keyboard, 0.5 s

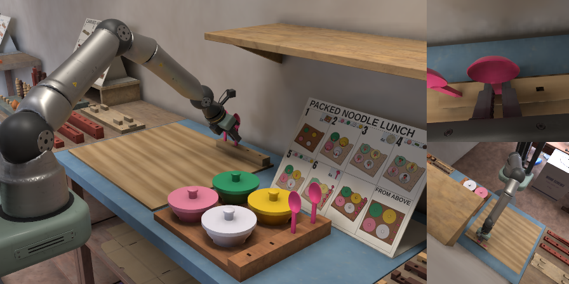R 68 584 1558, 50 77 40, 62 0 -78, 9. Base. Camera 650, -1 36 93, 100 2 0

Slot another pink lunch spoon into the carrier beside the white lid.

> d1 r53 s27 x9
